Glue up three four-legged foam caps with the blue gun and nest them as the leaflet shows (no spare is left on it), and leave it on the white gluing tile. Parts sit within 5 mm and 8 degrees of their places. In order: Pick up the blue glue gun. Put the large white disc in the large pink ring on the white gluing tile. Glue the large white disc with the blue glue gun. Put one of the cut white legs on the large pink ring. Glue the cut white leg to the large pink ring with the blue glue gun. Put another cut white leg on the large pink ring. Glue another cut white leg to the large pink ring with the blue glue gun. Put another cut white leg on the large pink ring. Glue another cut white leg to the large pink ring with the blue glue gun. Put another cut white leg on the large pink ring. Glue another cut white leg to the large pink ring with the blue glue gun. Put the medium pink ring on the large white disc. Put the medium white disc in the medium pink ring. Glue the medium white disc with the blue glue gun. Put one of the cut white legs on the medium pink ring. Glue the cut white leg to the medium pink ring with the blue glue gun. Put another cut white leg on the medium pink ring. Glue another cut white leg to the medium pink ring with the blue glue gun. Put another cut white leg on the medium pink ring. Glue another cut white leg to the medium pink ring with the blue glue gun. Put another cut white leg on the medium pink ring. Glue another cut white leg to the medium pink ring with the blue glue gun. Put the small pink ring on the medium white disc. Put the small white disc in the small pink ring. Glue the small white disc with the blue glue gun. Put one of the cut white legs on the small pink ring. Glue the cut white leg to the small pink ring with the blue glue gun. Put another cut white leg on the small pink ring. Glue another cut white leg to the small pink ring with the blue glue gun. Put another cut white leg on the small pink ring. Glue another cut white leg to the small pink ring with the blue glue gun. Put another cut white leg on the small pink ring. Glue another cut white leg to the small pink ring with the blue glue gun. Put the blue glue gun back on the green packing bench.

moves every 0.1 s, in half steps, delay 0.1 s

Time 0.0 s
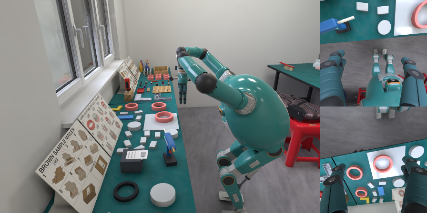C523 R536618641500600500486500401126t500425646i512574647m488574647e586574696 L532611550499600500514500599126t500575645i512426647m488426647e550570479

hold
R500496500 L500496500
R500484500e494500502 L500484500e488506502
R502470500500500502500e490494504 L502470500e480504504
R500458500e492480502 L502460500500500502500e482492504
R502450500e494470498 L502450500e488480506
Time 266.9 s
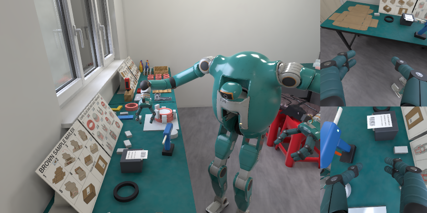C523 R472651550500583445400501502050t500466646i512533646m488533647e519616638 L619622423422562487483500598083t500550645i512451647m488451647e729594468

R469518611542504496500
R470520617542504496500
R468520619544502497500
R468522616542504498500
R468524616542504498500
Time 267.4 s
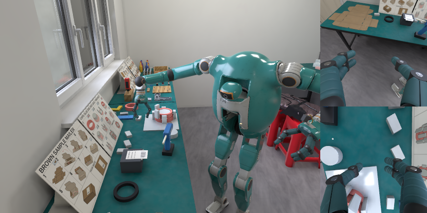C523 R464656581502598480400503506050t500466646i512533646m488533647e516603644 L619622423422562487483500598083t500550645i512451647m488451647e729594468

R469526614541504497500
R469526614541504497500
R469530614541504500500
R469532611541502500500
R473534599534502499500
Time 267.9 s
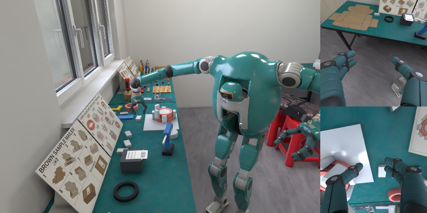C523 R456662610503599514401502511050t500466646i512533646m488533647e515596645 L619622423423562487483500598083t500550645i512451647m488451647e729594468

R478534585527502499500
R484534561517502501500
R490530538
R495520519
hold
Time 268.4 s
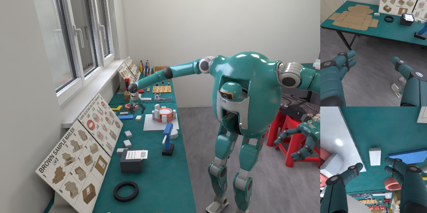C523 R451671631505594534401500512050t500466646i512533646m488533647e513598643 L619622423423562487483500598083t500550645i512451647m488451647e729594468

hold
hold
R502514501
R500528503
R501536506
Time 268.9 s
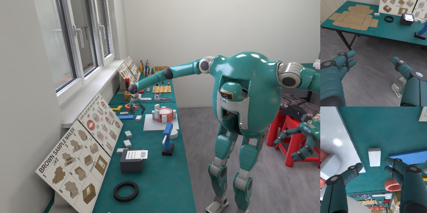C523 R451674632504594534401500512050t500466646i512533646m488533647e514598643 L619622423423562487483500598083t500550645i512451647m488451647e729594468

R501534506
R501534506502500501500
R501534506
R502532504
R502528504
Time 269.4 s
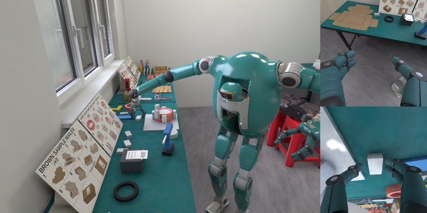C523 R451683633504594534401500512050t500466646i512533646m488533647e514604640 L619622423423562487483500598083t500550645i512451647m488451647e729594468

R500516503
hold
hold
R500502500t500504500i500497501m500495500
Rt500505500i500496501
Rt500505500m500494500
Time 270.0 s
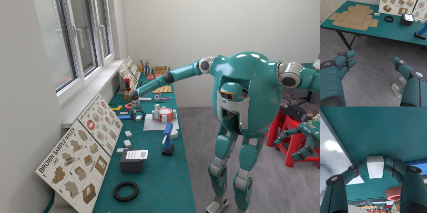C523 R451686633503594534401499512047t500468646i512531646m488531647e514605640 L619622423423562487483500598083t500550645i512451647m488451647e729594468

Rt500506500i500495500m500494500
Rt500506500i500494500m500494500
Rt500506500m500494500
Rt500501500m500499500
Ri500494499
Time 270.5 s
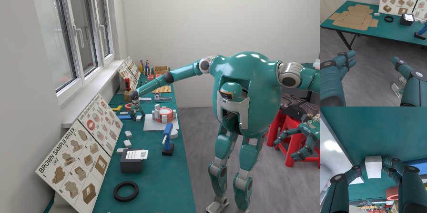C523 R451685633503594534401499512036t500475646i512530647m488525647e514605640 L619622423423562487483500598083t500550645i512451647m488451647e729594468

hold
Ri500494499
Ri500495500
Ri500495500
Ri500495500
Ri500494500
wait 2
Ri500493499
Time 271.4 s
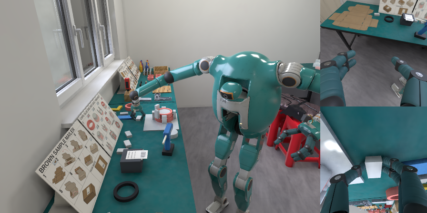C523 R451685633503594534401499512035t500474646i512526647m488525647e514605640 L619622423423562487483500598083t500550645i512451647m488451647e729594468

hold
Ri500493499
Rt500502499i500498499m500498499
Rt500506499i500495499m500495499
Rt500509497i500492498m500493498
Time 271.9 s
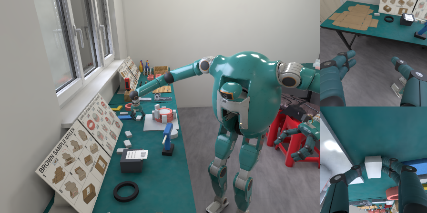C523 R451685633503594534401499512034t500474646i512525647m488525647e514605640 L619622423423562487483500598083t500550645i512451647m488451647e729594468

Rt500511497i500490498m500492498
Rt500509497i500490497
Rm500491498
hold
Ri500491498
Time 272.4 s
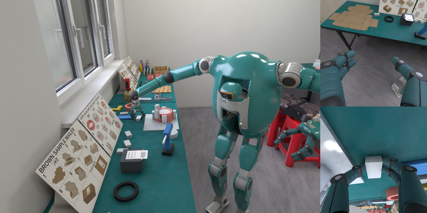C523 R451686633503594534401499512032t500476645i512525647m488524647e514605640 L619622423423562487483500598083t500550645i512451647m488451647e729594468

R503500500
R504478501500502497500
R505452497498502496500
R512438466491498492500t500506499i500494499m500495499
R523440431483494486500
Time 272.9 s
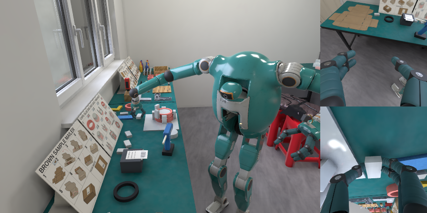C523 R452679633505594533401501513032t500475645i512524647m488524647e514603641 L619622423422562486483500598083t500550645i512451647m488451647e729594468

R531448407474490481500t500507498
R534456394466486478500t500509497m500494498
R535462390462486477500t500510497i500493498m500493498
R537464388461486479500i500492498
R538464387460486480500
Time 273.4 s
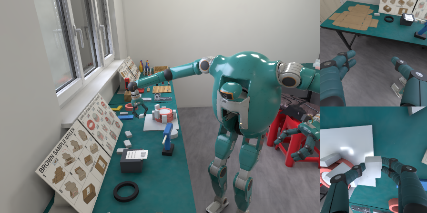C523 R460668609518598511402518501032t500475645i512524647m488524647e513600640 L619622423423562486483500598083t500550645i512451647m488451647e729594468

R538466387460486483500
R538468387459486484500e493520474
R537470388459488484500
R537470388457488486500
R537472388458488489500
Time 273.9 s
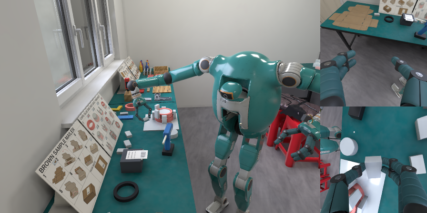C523 R472657574535590475407530477032t500475645i512524647m488524647e511606634 L619622423423562486483500598083t500550645i512451647m488451647e729594468

R535476397461490491500t500507498i500494498m500495498
R530478409468492492500
R523484431478496495500
R515488453i500494499
R509494476496500499500
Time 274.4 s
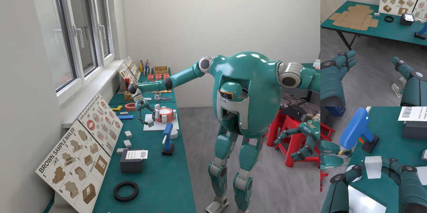C523 R480651550543578454411527463032t500475645i512524647m488524646e511614625 L619622423423562486483500598083t500550645i512451647m488451647e729594468

hold
hold
hold
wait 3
R500502503
hold
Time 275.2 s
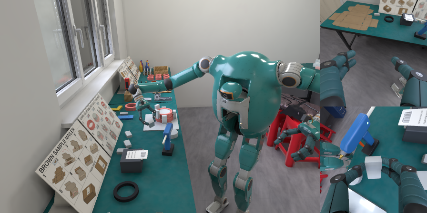C523 R480651548544577453412527462032t500475645i512524647m488524646e511615623 L619622423423562486483500598083t500550645i512451647m488451647e729594468

R500500500
hold
B500500499
B499502494
B498506484
B497510472
